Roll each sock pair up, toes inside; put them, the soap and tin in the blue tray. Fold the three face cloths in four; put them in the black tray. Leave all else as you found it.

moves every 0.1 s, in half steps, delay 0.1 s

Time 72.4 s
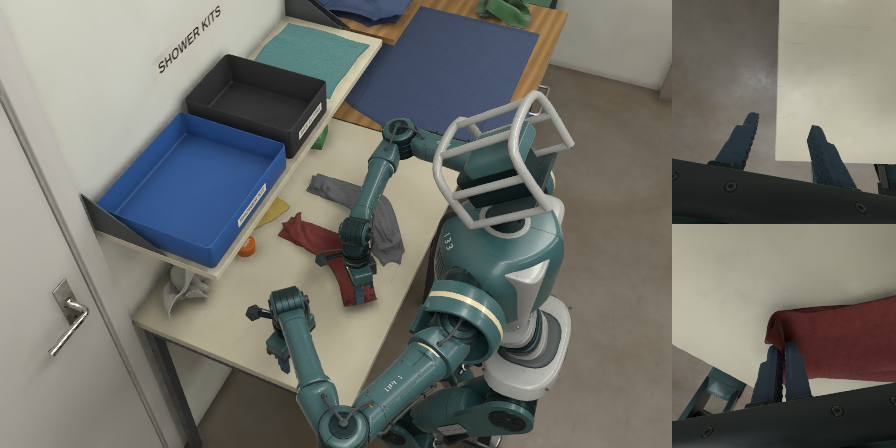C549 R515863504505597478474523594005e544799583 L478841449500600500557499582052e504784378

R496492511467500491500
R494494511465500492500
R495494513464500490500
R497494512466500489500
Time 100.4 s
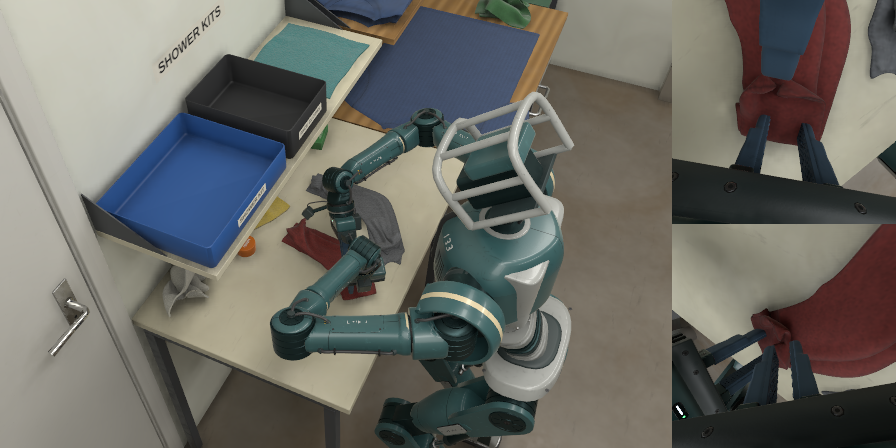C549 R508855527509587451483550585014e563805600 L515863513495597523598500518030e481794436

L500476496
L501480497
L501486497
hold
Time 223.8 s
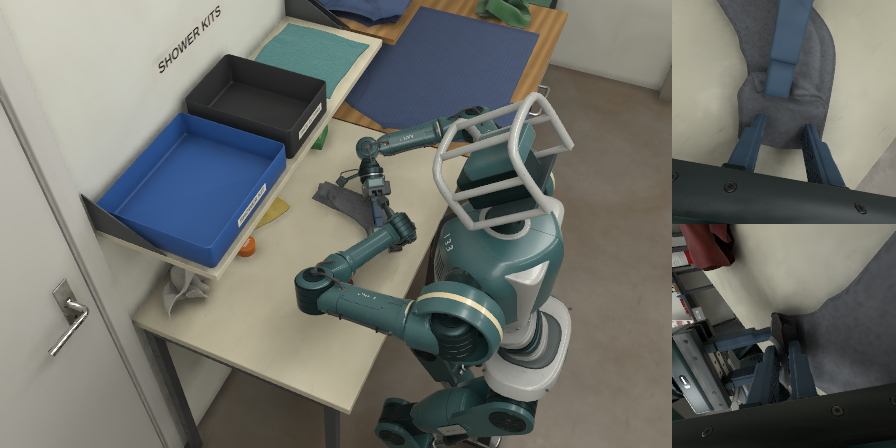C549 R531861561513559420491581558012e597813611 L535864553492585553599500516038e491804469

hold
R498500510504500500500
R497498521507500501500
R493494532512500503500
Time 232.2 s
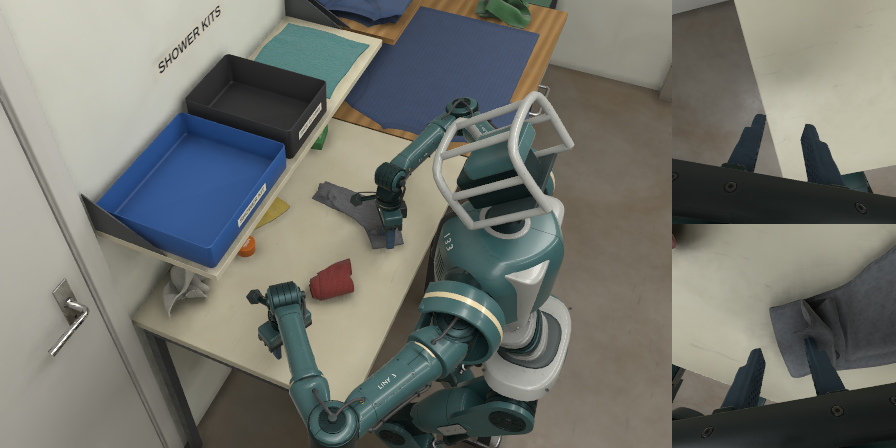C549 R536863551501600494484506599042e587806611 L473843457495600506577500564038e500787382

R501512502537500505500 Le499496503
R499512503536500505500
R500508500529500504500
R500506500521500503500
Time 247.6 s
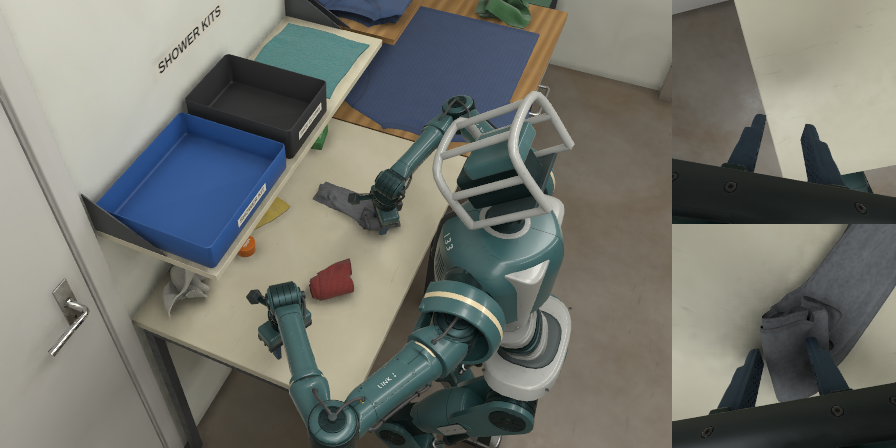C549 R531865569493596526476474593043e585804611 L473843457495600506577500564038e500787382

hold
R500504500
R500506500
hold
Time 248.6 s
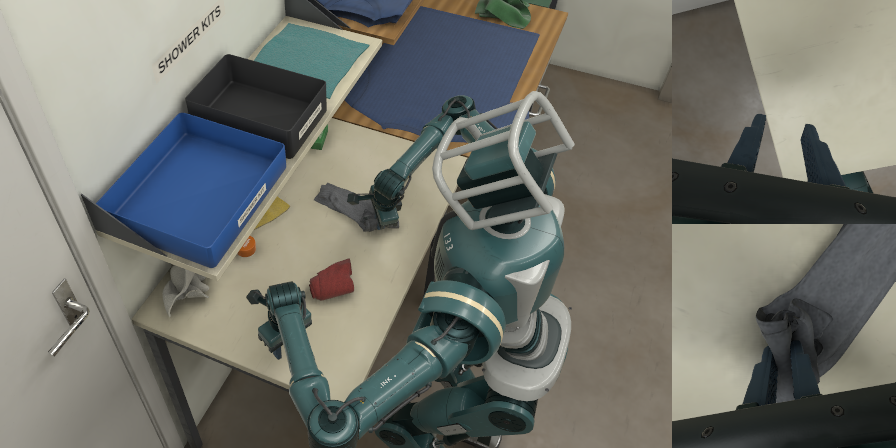C549 R531865570494596526476473593014e585804611 L473843457495600506577500564038e500787382

R500504500498500501497
hold
R502506499500500500497
hold
hold
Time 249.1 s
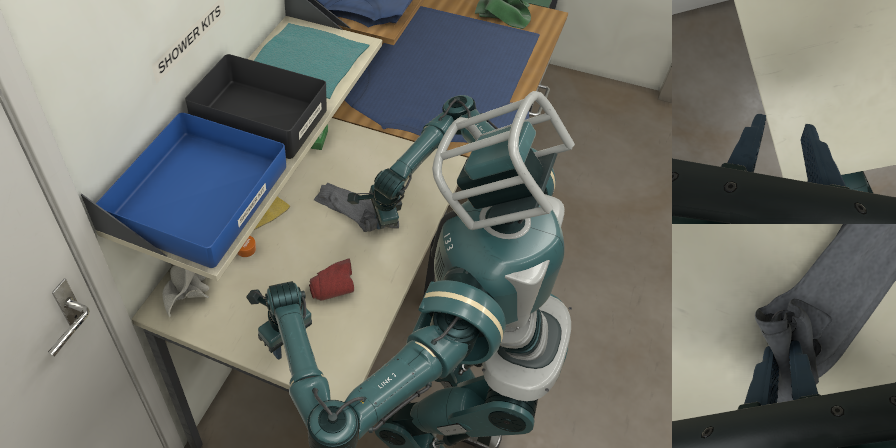C549 R531865570493596526476473593013e585804611 L473843457495600506577500564038e500787382

hold
R502498490492504497500
R504490480486510498500
R508490465486520498500
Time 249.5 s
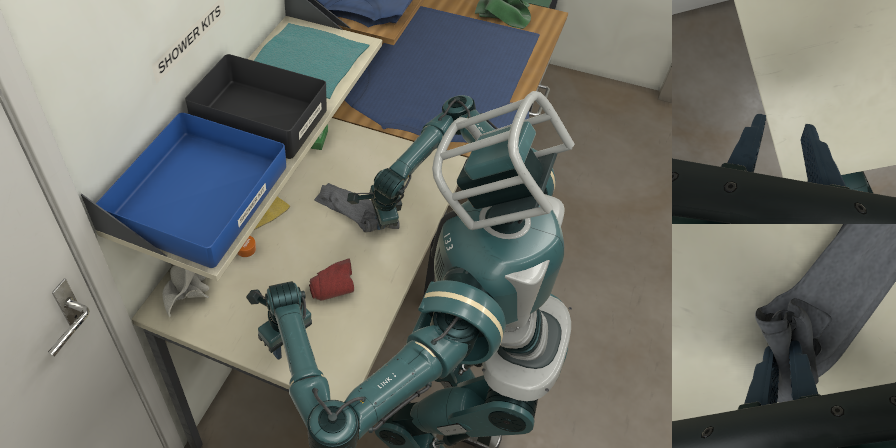C549 R531865568495597523478476595013e585804611 L473843457495600506577500564038e500787382

R513494452488530497497
R514496445490536498500
R514498445490536498500
R511498442491536500500
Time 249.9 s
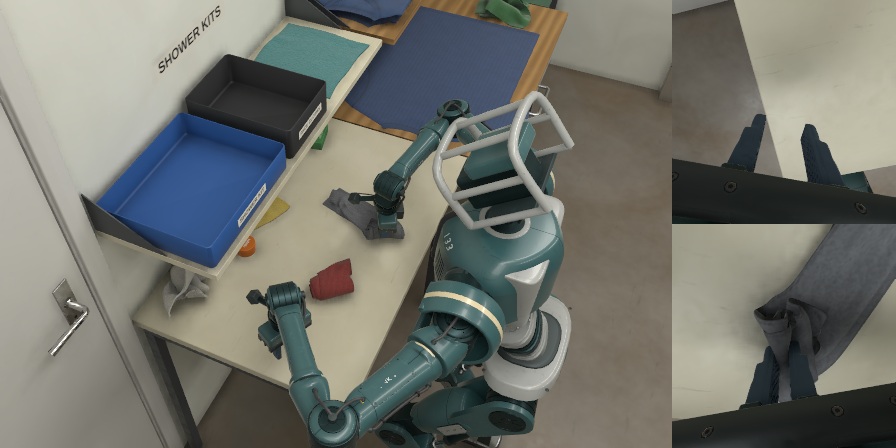C549 R534863560499599516496484599012e582806609 L473843457495600506577500564038e500787382

R506498442491536500500
R501498440489536501500
R500500443489534501500
R500500452492528502500
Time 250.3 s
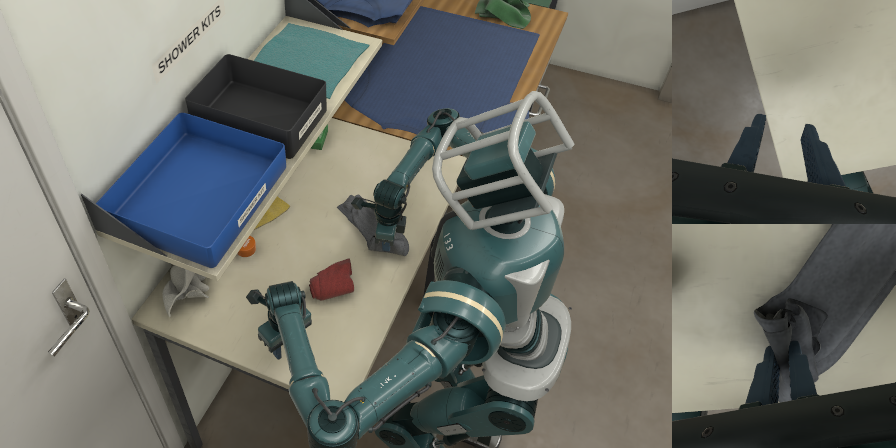C549 R535863547502600509522491597011e575811605 L473843457495600506577500564038e500787382

R499500465494522501500
R500500480
R499502494498504501500
hold
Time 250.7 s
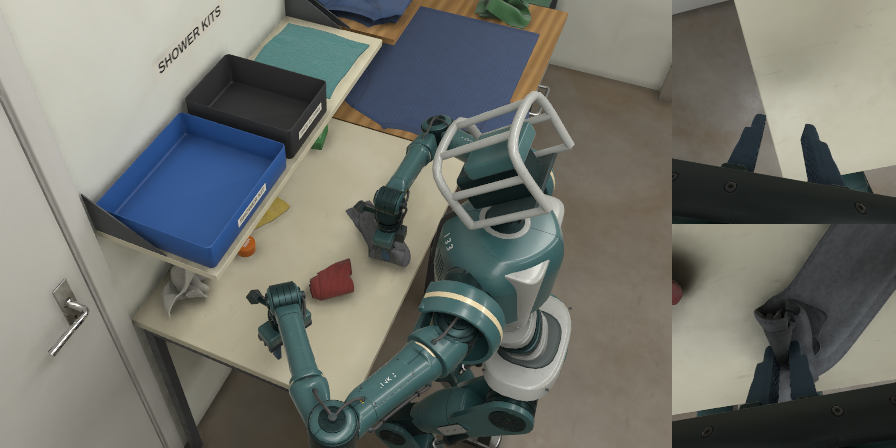C549 R535863539503600504537495593011e571814602 L473843457495600506577500564038e500787382

hold
R501494502495496503500
R501488502487492506500
R499482503479488507500
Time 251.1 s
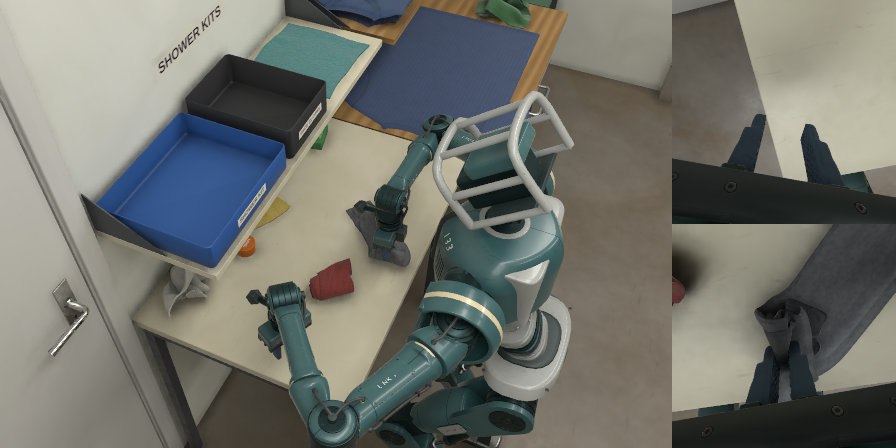C549 R535862540501600501535499594011e572813603 L473843457495600506577500564038e500787382

R499480503476486509500
R498480505473484508500
R500480509470480507500
R499484512469480505500
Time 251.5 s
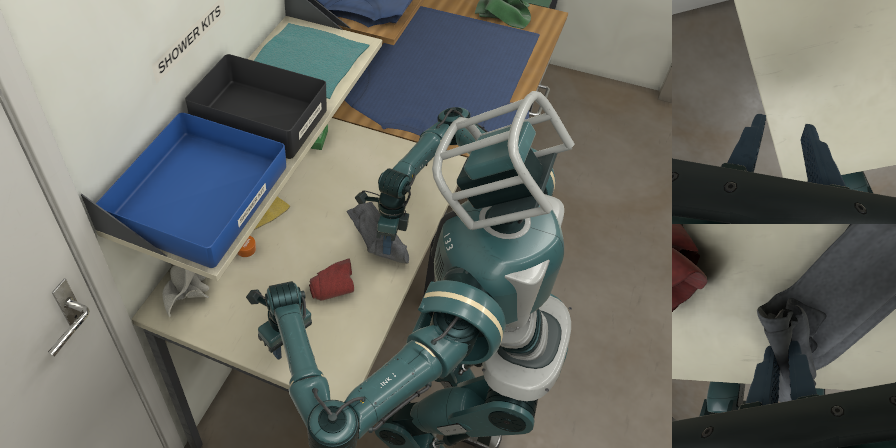C549 R535858541496598483524518595011e582812608 L473843457495600506577500564038e500787382

R498486514471480505500
R497486517473480504500
R497486517473478504500
R497490517472478502500
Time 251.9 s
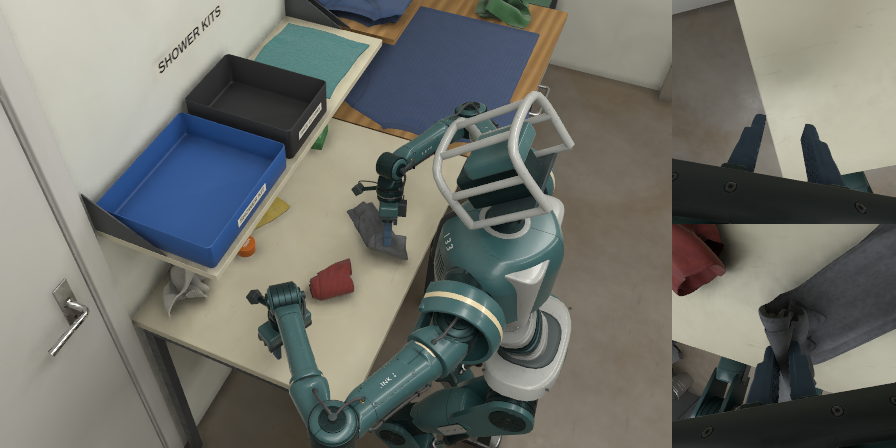C549 R534855544498593462509538592011e593810611 L473843457495600506577500564038e500787382

R496494520472480502500
R495496522471480500500
R498500523471480498500
R498502523471478498500
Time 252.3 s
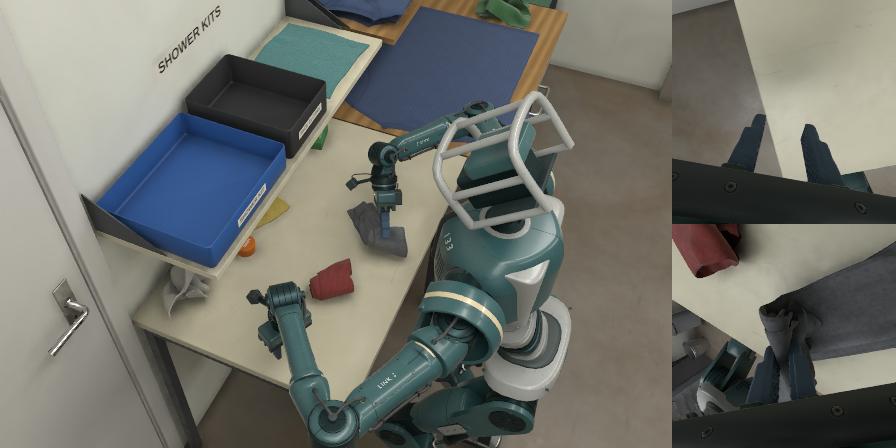C549 R534854548505583444495556583011e598810612 L473843457495600506577500564038e500787382

R496504524472478497500
R496508524474478497500
R497512526474478497497
R496518529475478494500
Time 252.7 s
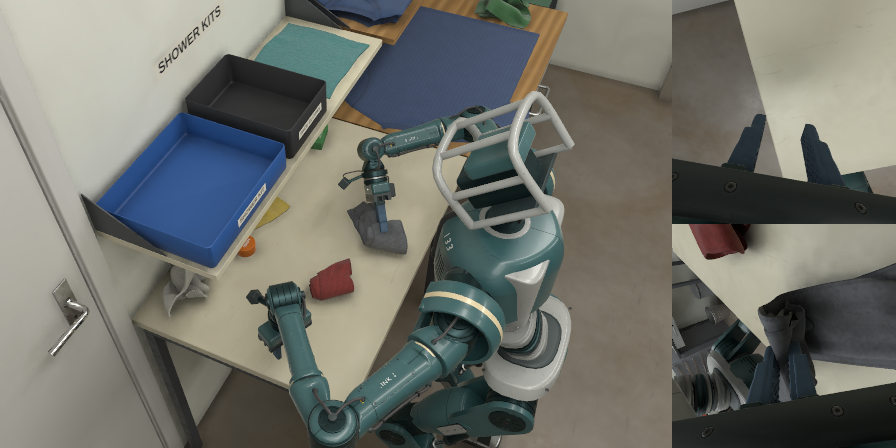C549 R533855553515571431486570570011e597813611 L473843457495600506577500564038e500787382

R495522531478478495500
R497522526482482495500
R498516519489488496500
R500508509495494498500
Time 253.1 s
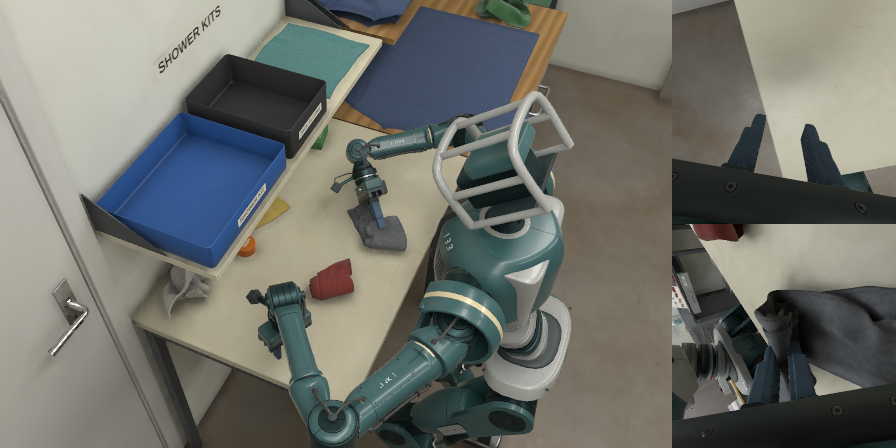C549 R532859559529557423480582553010e591818608 L473843457495600506577500564038e500787382

hold
R500502500
hold
R499500498
R504500489500502500500
R506500480500506500500
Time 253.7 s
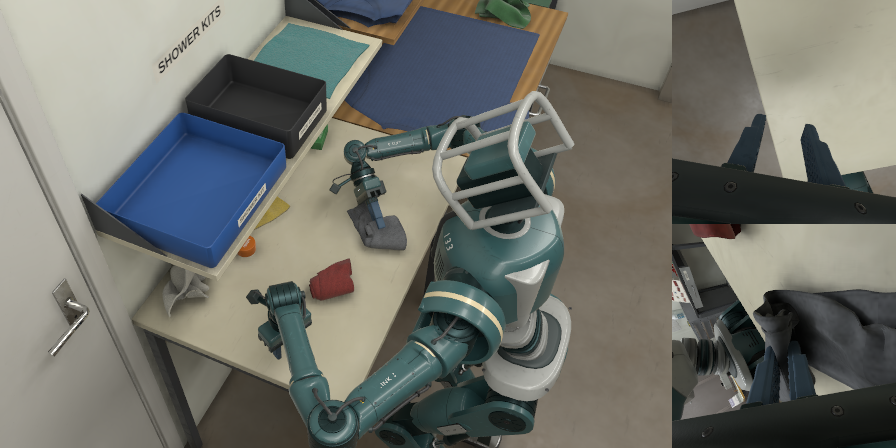C549 R532860560531556423479583552010e589818607 L473843457495600506577500564038e500787382

R506500484
hold
hold
hold
hold
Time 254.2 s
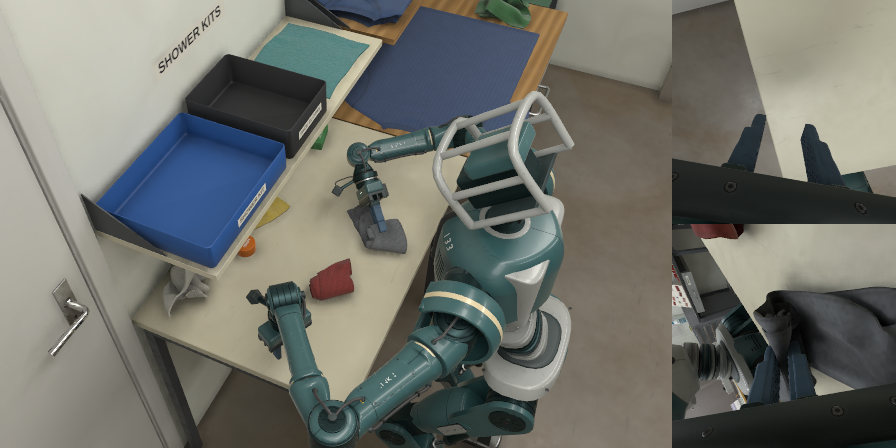C549 R533860557529556423481583553010e591819608 L473843457495600506577500564038e500787382

R501494497500500500534
R503490492
R503486492e502490504
R503486492e500490504
hold
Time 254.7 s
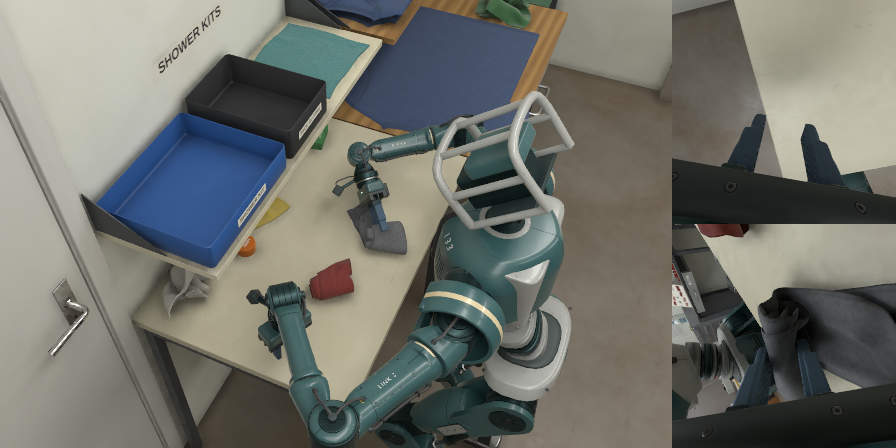C549 R534858556529556423480583553032e592818608 L473843457495600506577500564038e500787382

hold
hold
hold
R499500503505500502500
R497498508514500507500
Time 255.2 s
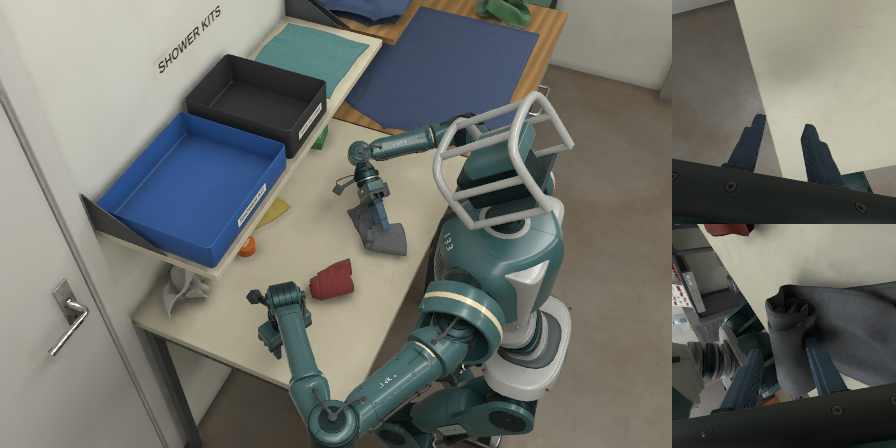C549 R534857555529556423480583553044e592817609 L473843457495600506577500564038e500787382

R495498513525500511500
R494498516532500512500
R494502516535500513500
R495504513535500513500
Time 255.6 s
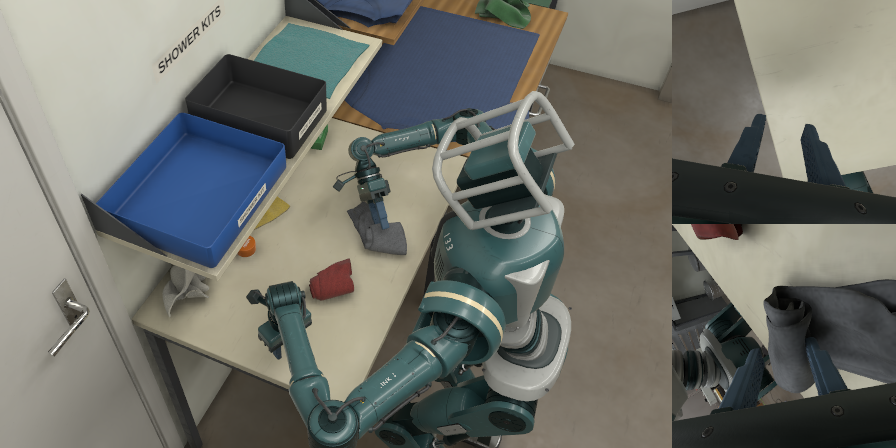C549 R533857557526567431476574563044e593814610 L473843457495600506577500564038e500787382

R496506511535502513500
R496506511535502513500
R496506511535500514500
R496506511537500514500
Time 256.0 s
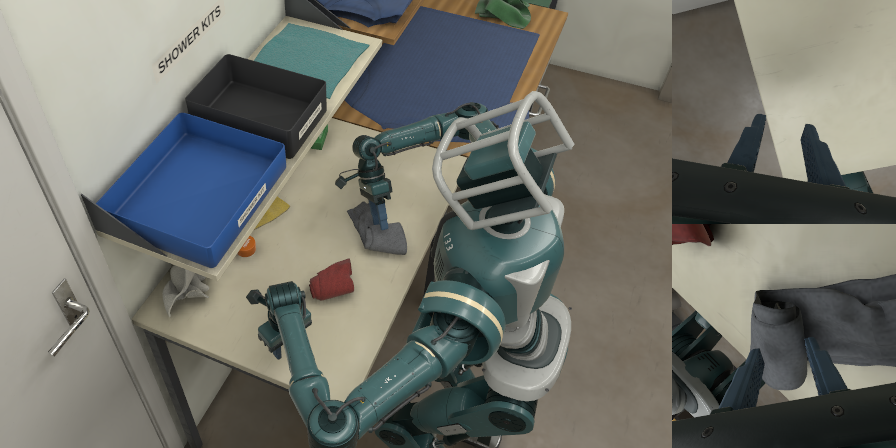C549 R532858560517587453470550581044e593810611 L473843457495600506577500564038e500787382

R499508507536500512500
R501508502535500513500
R500510500535500513500
R500510500534500511500
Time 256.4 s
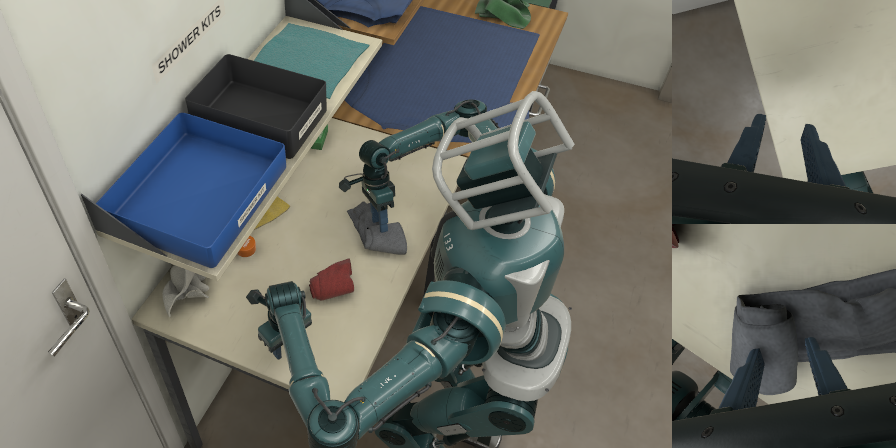C549 R531859562508597478467524591044e592808612 L473843457495600506577500564038e500787382

R502508499528500509500
R501504497519500509500
R499502498511500504500
hold
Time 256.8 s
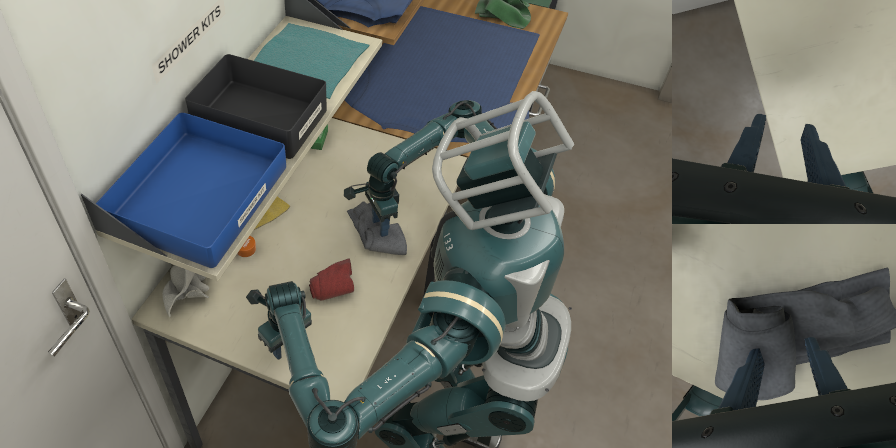C549 R531861562500600498466502594044e589808611 L473843457495600506577500564038e500787382

R500500500
hold
R502498499500500500494
R501492497504502503500
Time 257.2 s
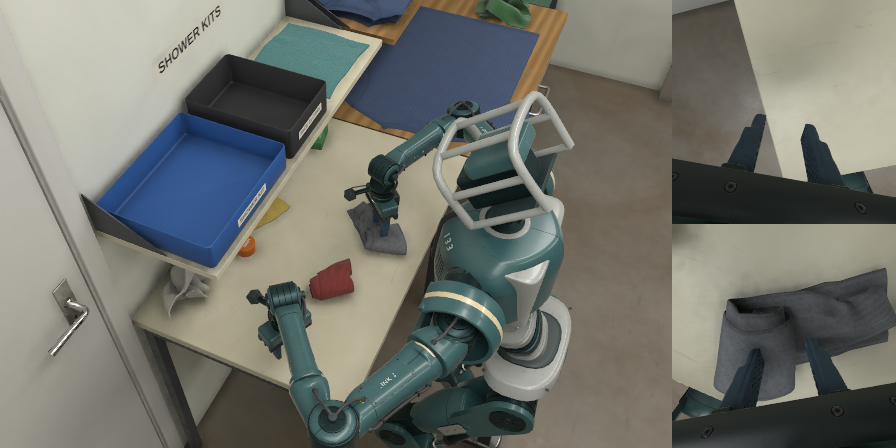C549 R531861562500600500466500594044e588808611 L473843457495600506577500564038e500787382

R501484493509506505500
R505484482518512505500
R508490474525514506500
R506506475525512506500
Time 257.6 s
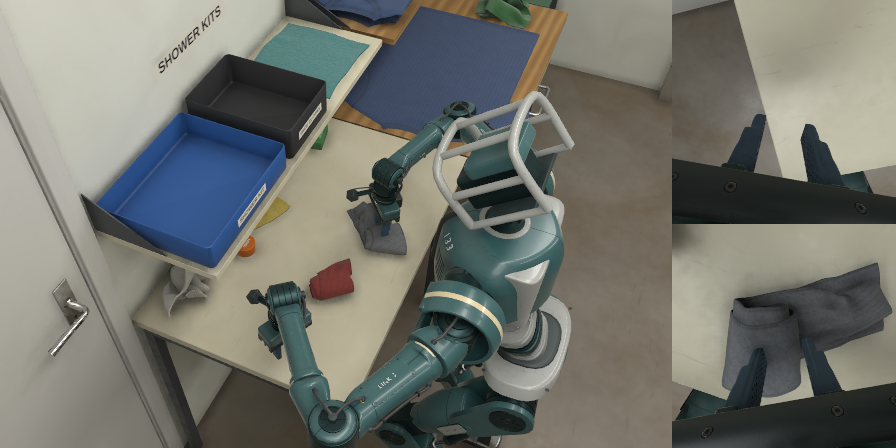C549 R532858560498600506470493595038e585808610 L473843457495600506577500564038e500787382

R504520480519510507500
R504528489511506504500
R500526496
R500516500502500499500
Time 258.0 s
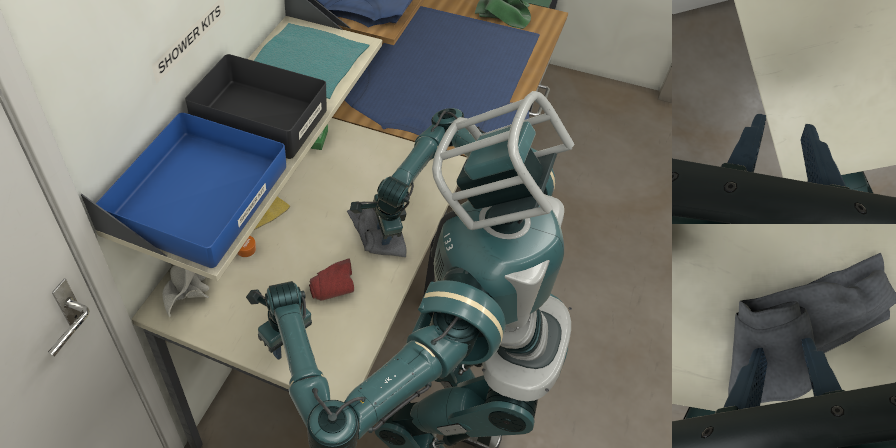C549 R533861556494598521478479595038e578811606 L473843457495600506577500564038e500787382

hold
hold
R501504502500500500478
hold
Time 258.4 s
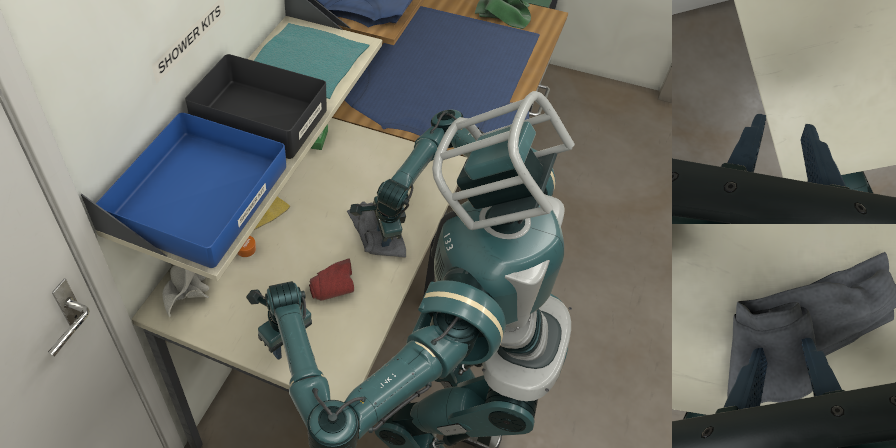C549 R533863555494598521478478595038e578812606 L473843457495600506577500564038e500787382

R499506503
R500506504
hold
R501502502500500500497
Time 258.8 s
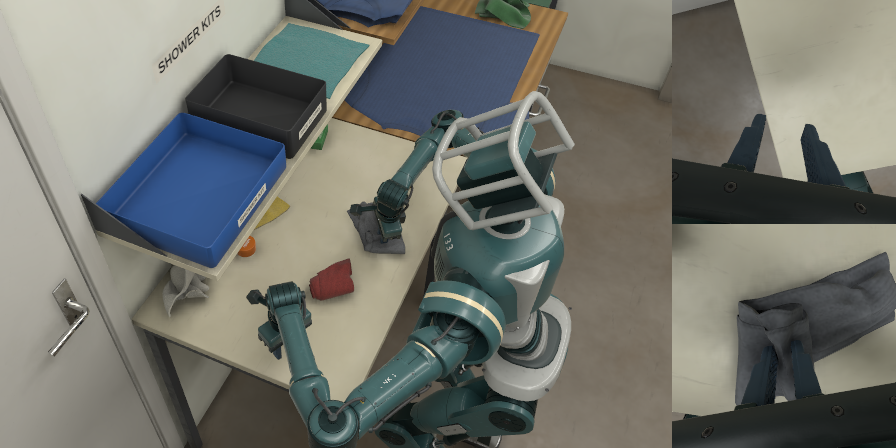C549 R533864556494597521478478595017e578812606 L473843457495600506577500564038e500787382

hold
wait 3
R500500500
hold
hold
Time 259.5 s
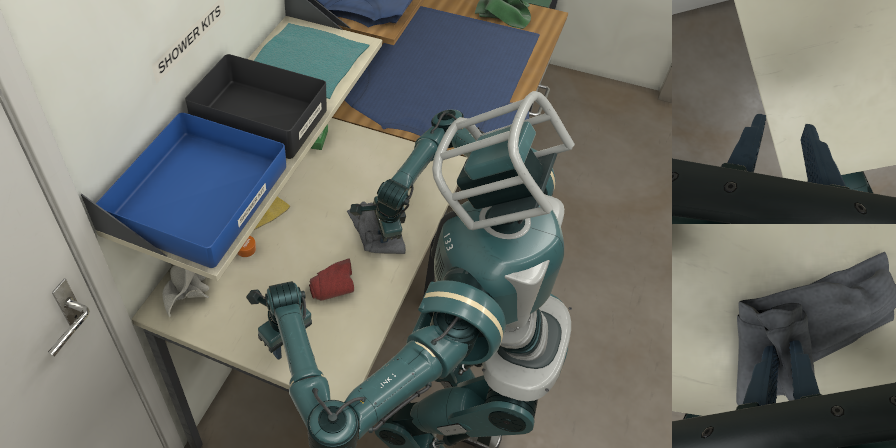C549 R533863556494597521478478595015e578812606 L473843457495600506577500564038e500787382

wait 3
R500502500500500500497
hold
R501502502500500500497
hold
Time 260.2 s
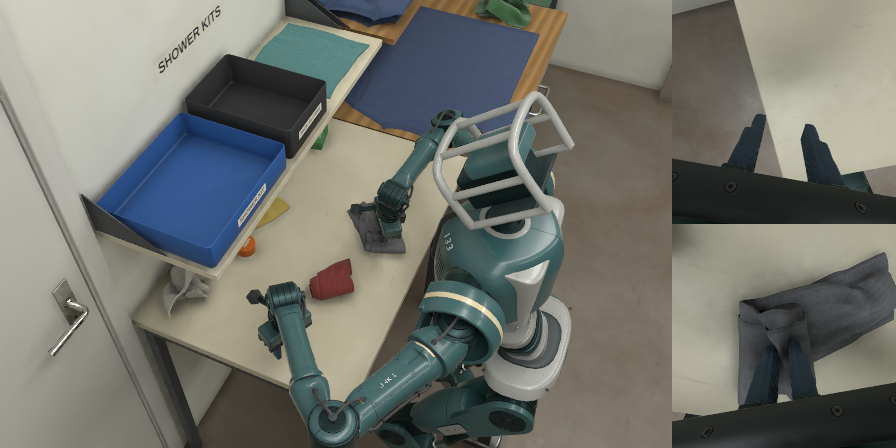C549 R533863556494597522478478595013e578812606 L473843457495600506577500564038e500787382

hold
R500502500
hold
hold
R500502500500500500531
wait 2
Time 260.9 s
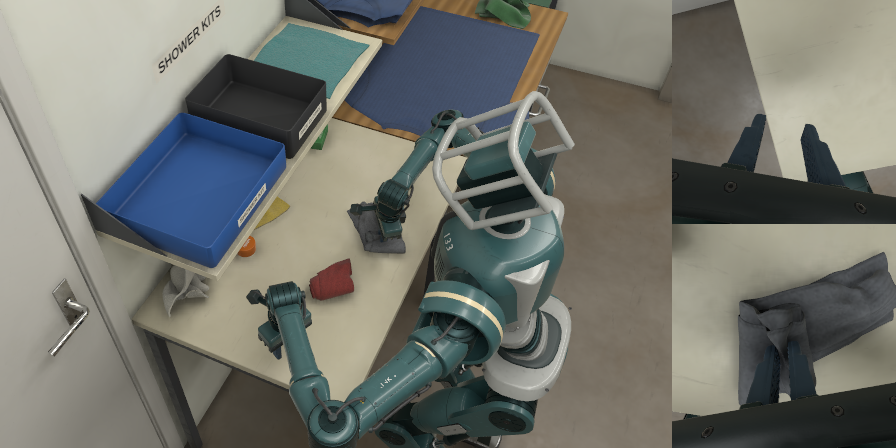C549 R533863556494597522479477595014e578812606 L473843457495600506577500564038e500787382

hold
hold
hold
hold
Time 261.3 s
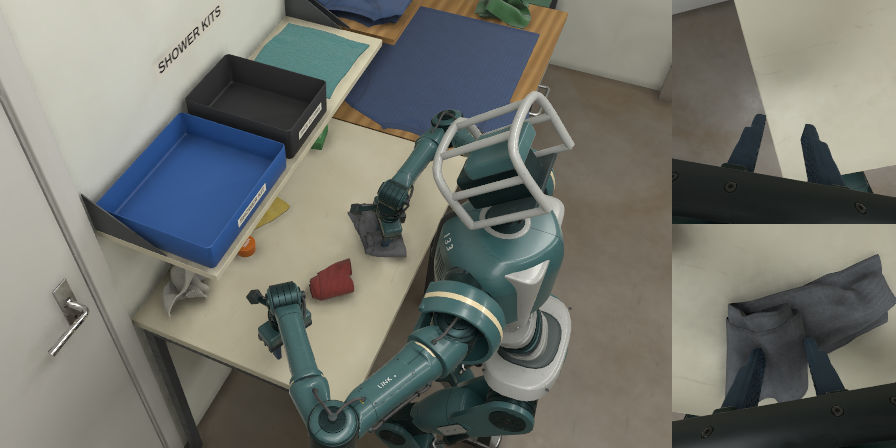C549 R533863556493597522479477595042e578812606 L473843457495600506577500564038e500787382

hold
R501498502494500496500
R501492502486498493500
R500484504477498493500
R498478505472500493500
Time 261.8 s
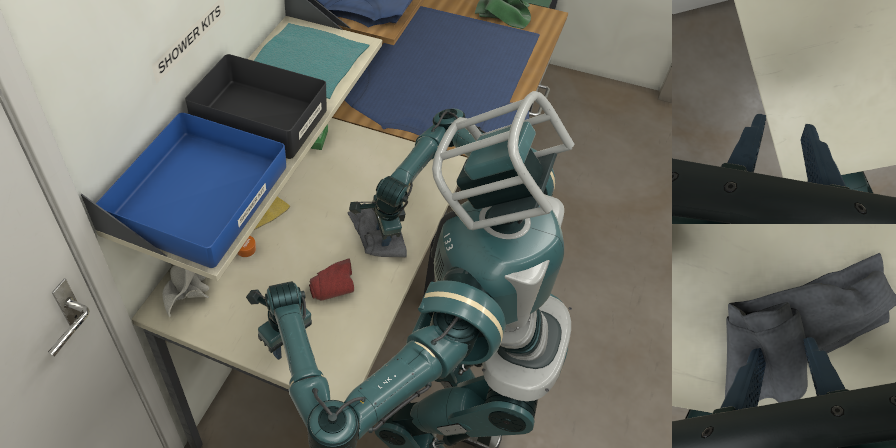C549 R533862556496598517478482596042e580812607 L473843457495600506577500564038e500787382

R498480510470500492500
R497488512469500490500
R496496515468500493500
R494500516471500494500
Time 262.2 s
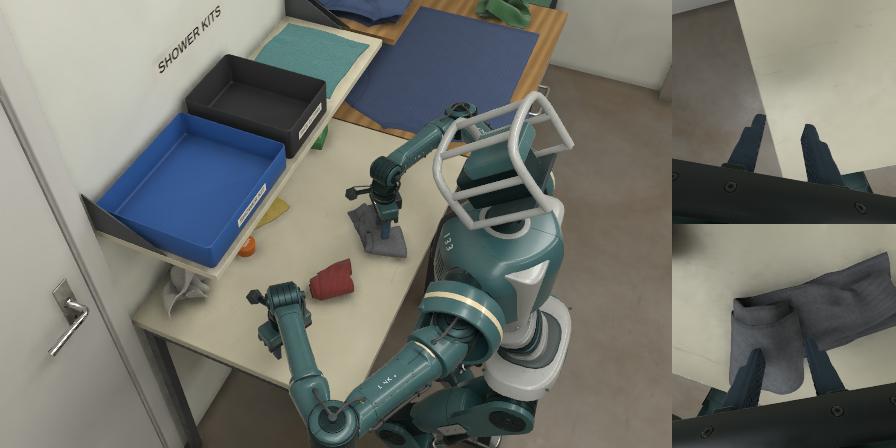C549 R532859558502600496477505597042e587809610 L473843457495600506577500564038e500787382

R496502515475500494500
R497500512482500495500
R499500507490500498500
hold
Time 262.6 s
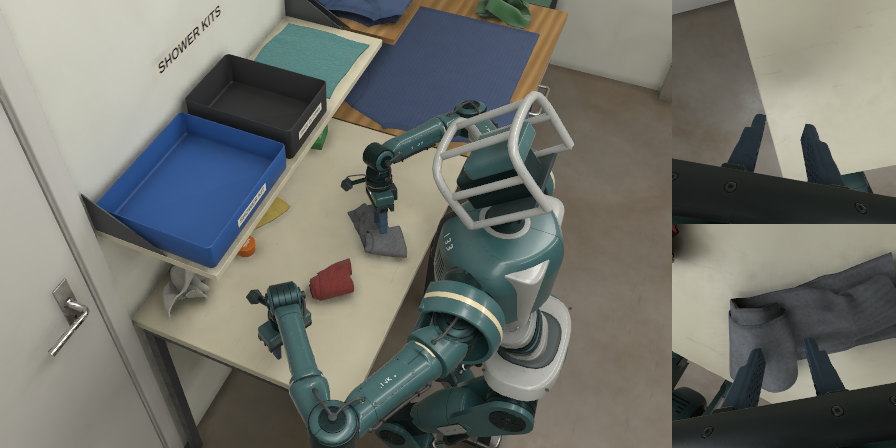C549 R532859561506598479478522595042e593809612 L473843457495600506577500564038e500787382

hold
hold
R499502494495500498494
R500506487488500499500
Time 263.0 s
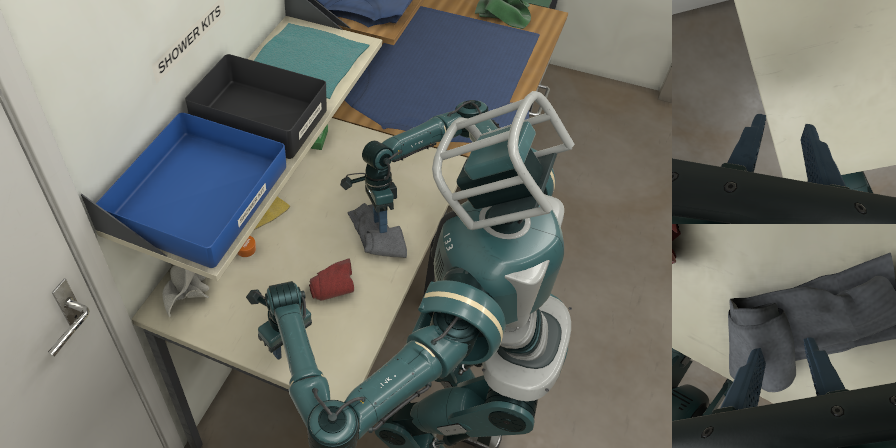C549 R531859561506597476478525594042e593809612 L473843457495600506577500564038e500787382

R501514484486500498500
R503520488488500499500
R502520490
R500514496
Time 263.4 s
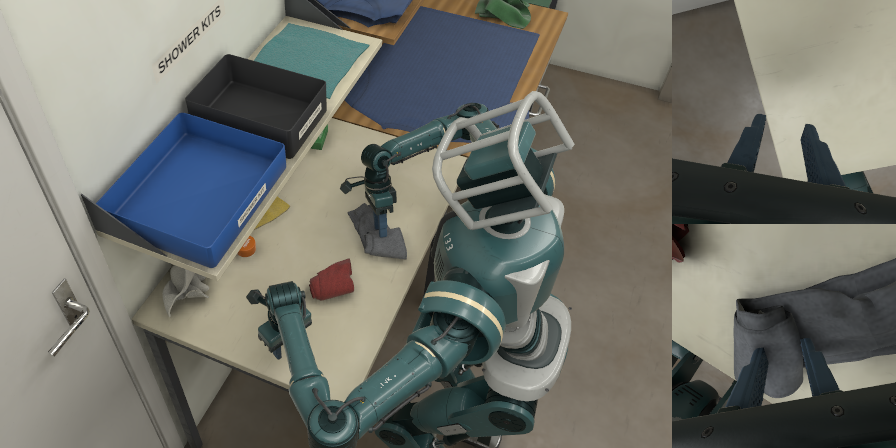C549 R532862558508594467478534592036e594811611 L473843457495600506577500564038e500787382

R499508498
hold
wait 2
R502502499500500500490
R501502497500500500490
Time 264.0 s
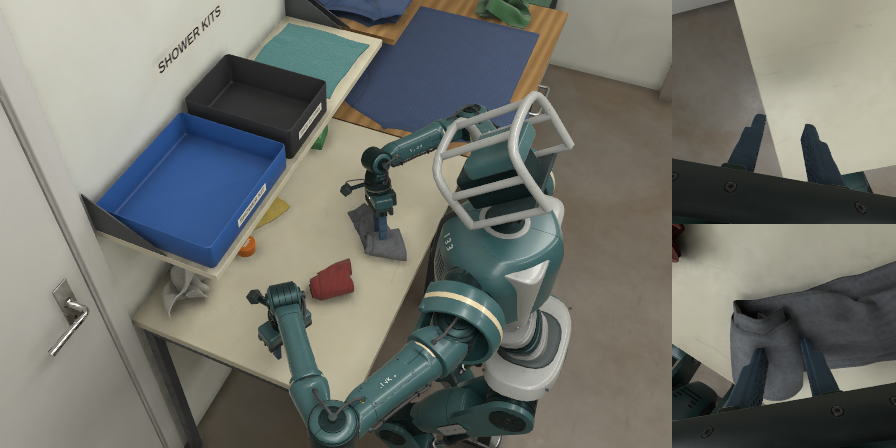C549 R532863558508594467478534592036e594811611 L473843457495600506577500564038e500787382

R500504496500500500490
R500504496500500500490
hold
R500502500500500500497
